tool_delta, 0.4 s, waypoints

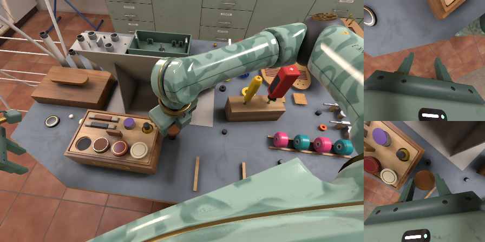R -28 436 245, -9 99 11, 76 0 65, 50. L -442 465 153, 1 100 -2, 51 -2 -86, 53. Base. Head -20 59. Camera 572, 0 86 52, 100 0 0

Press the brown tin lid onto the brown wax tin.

R549418493509503451489 L500500500 B500500500 E500500
